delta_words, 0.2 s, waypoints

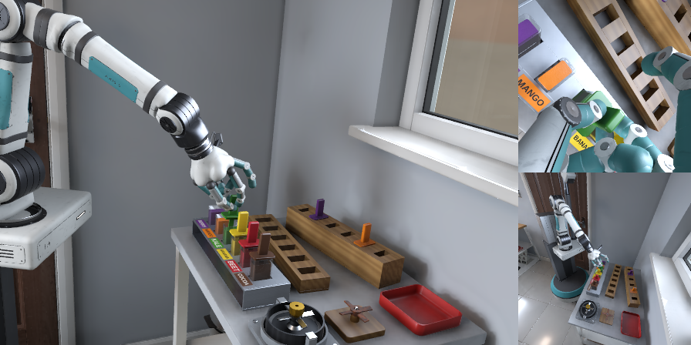R -29 406 1063, 49 83 26, 41 4 -91, 9, tips 0 -11 147, 62 -20 147, 7 10 147, -8 10 147, 20 7 93. Base. Camera 559, 2 30 95, 100 -8 0

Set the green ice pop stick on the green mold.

R right 1 down 13 tipaway 0 close 9t500507497i500500500m496493496r504494496l500500501 B500500500
